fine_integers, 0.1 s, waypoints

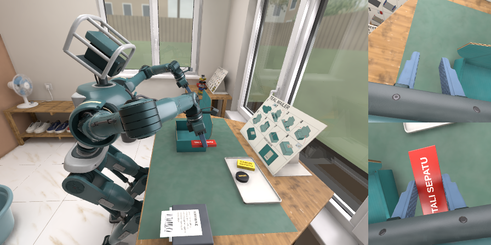R 475 -192 921, 35 -2 -94, -4 -100 1, 39. L 490 287 1004, 56 -1 -83, -2 -100 0, 32. Base. Camera 292 -807 1329, 13 89 -44, 99 -13 3
47455,-19150,92121,30723,-527,5622,3897,49028,28725,100428,29978,-253,9250,3243,0,0,0

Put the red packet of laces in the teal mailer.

45815,-15614,92464,30772,-879,5528,3673,49041,28732,100470,29934,-282,9261,3297,-40,2,1
